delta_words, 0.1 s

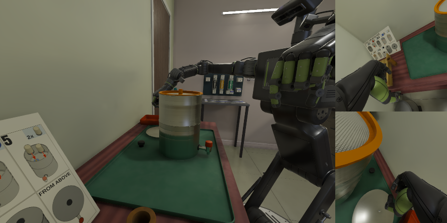R -41 183 854, -2 100 1, -92 -2 -38, 5, tips 17 32 104, 18 60 105, 6 44 73, -10 40 65, -21 39 58. L 249 43 291, 0 100 0, 99 0 11, 40, tips 15 -9 124, 14 -85 126, 6 -43 74, -10 -40 66, -21 -39 60. Base. Camera 359, 0 23 97, 100 -1 0

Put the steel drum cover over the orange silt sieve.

R right 2 down 40 away 21 cw 4 open 6t500497501i499506503m500501501r500500501l500500501 L right 0 close 1t501500500i500500500m500500500r500500500l501500499 B500500500
